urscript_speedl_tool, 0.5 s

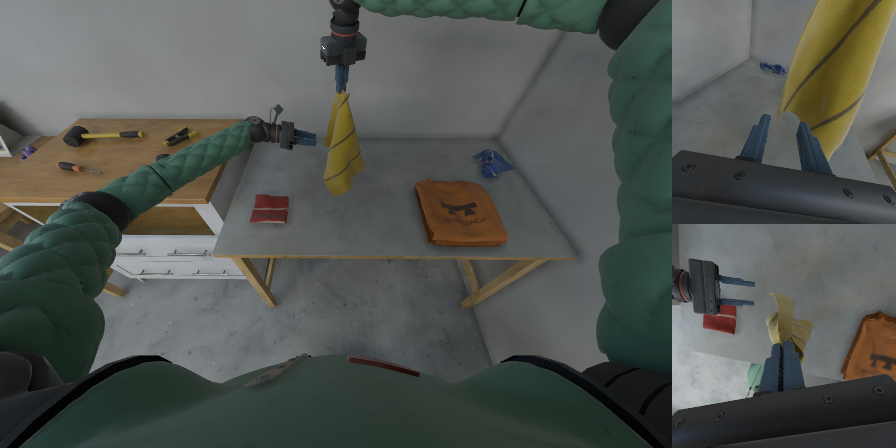R 15 289 716, -4 99 9, 91 0 42, 2. L -87 491 766, 96 25 10, 10 0 -100, 34. Base. Head 0 53. Camera 1552, 0 80 60, 100 0 0

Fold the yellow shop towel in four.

speedl(in_tool([0.000, -0.001, 0.000, 0.00, 0.00, 0.00]), a=5) # right
rq_move(255) # right
speedl(in_tool([0.003, 0.002, 0.058, 0.00, 0.00, 0.00]), a=5) # left
rq_move(176) # left
set_base([0.000, 0.000, -0.002])
set_head([0.00, 0.00])
